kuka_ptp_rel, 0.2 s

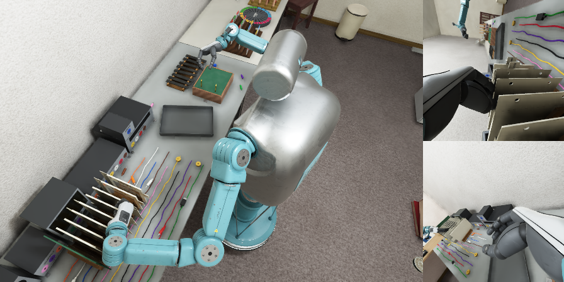R joints 63 43 -46 82 121 -70 22, 496 -121 320, -57 74 -37, 82 55 -17, 23, tips 15 28 125, 24 65 125, 6 66 125. L joints -29 42 61 90 109 -83 -121, 297 578 170, 67 11 -74, -32 93 -16, 0, tips 15 -39 124, 23 -54 125, 6 -55 125. Torso joints 328. Base. Camera -131 599 1110, 34 -44 -83, -74 -67 5

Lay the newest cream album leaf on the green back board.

R: GRIP(22.4)
L: PTP_REL {A1 -0.29, A2 0.27, A3 0.72, A4 0.62, A5 0.21, A6 -0.24, A7 0.88}
L: GRIP(0.0)
